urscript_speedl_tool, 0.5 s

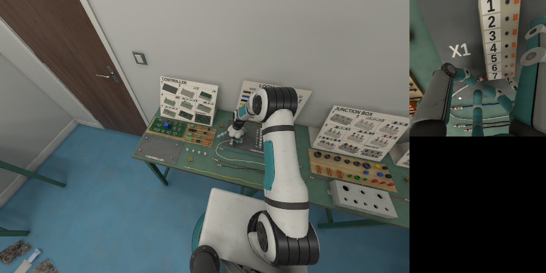R 201 890 561, -1 100 0, 21 0 -98, 18, tips 0 -17 132, 113 -37 129, 10 14 132, -10 13 132, -110 -36 132. Base. Camera 1760, 0 83 55, 100 0 0

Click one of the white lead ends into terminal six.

speedl(in_tool([0.001, 0.001, 0.028, -0.01, 0.00, 0.01]), a=5)
rq_move(226)
set_thumb([0.000, 0.000, 0.000])
set_index([0.000, 0.000, 0.000])
set_middle([0.000, 0.000, 0.000])
set_ring([0.000, 0.000, 0.000])
set_little([-0.001, -0.001, -0.003])
set_base([0.000, 0.000, 0.000])
